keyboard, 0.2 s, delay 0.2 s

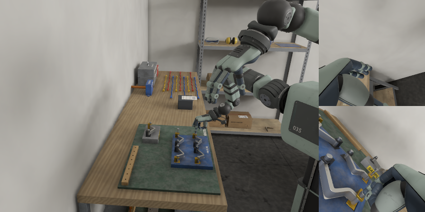R 220 679 1299, -35 93 -9, -94 -35 1, 0, tips 18 37 68, 14 41 105, 5 37 63, -8 34 55. L 159 198 568, 0 100 0, 90 0 43, 81, tips 13 10 103, 18 -89 104, 3 -89 105, -11 -90 102. Base. Camera 1613, 1 38 93, 100 -2 0

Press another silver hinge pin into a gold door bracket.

R> a13 r17 w2 L> a1 w1
